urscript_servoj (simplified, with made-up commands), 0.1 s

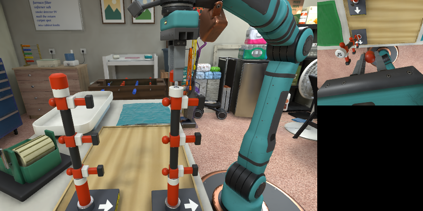R joints -20 -14 91 0 103 -161, 456 145 350, 0 0 -100, 1 -100 0, 27. Camera 572 512 417, -19 -92 -35, -98 20 -1
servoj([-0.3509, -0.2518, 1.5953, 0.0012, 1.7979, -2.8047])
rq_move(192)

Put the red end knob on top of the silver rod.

servoj([-0.4065, -0.2063, 1.5088, 0.0016, 1.8394, -2.6296])
rq_move(209)
